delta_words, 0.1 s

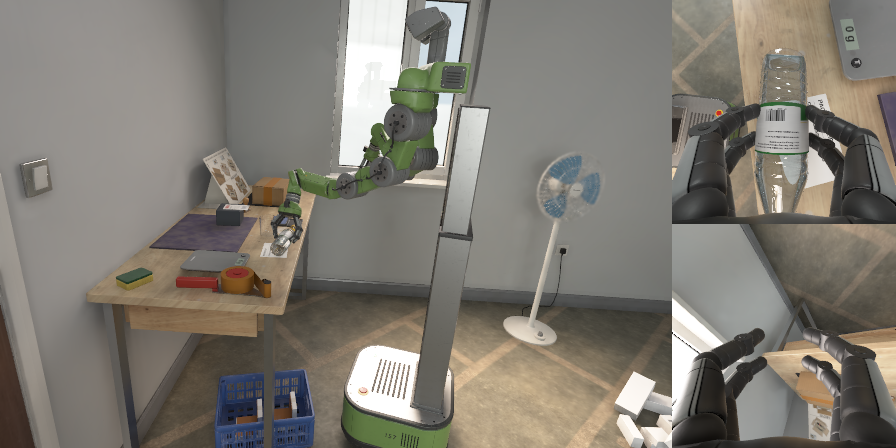R 190 413 2116, -16 87 47, -49 35 -80, 42, tips 19 -29 147, 18 29 147, -18 29 146, -18 -29 146. L -172 587 1493, -14 86 -49, -98 -4 20, 45, tips 18 29 146, 18 -32 146, -18 -36 146, -18 33 146. Base. Camera 657, 2 33 95, 100 -6 0

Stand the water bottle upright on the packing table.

R near 1 tipaway 0 open 1t500500500i500500500m500501500r500499500 L left 8 up 18 near 7 tipaway 6 ccw 8 tipleft 6 close 15t500480493i500531490m500532491r500468489 B500500500
